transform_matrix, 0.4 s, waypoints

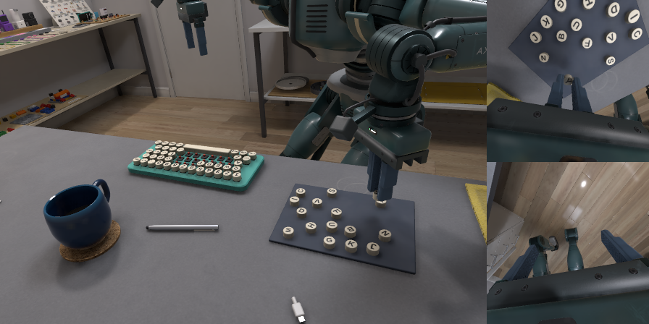R 382 -166 186, 0 0 -100, 0 -100 0, 110. L 309 489 59, -1 0 -100, -17 -99 0, 16. Base. Camera 648 794 385, -30 -80 -52, -91 41 -10
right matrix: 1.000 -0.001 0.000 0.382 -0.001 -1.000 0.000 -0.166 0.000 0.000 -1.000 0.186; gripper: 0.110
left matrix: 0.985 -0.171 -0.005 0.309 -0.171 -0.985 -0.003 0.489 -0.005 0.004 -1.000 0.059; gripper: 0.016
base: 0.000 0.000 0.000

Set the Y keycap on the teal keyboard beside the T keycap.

left matrix: 0.956 0.293 -0.005 0.376 0.293 -0.956 -0.002 0.399 -0.005 0.001 -1.000 0.069; gripper: 0.000
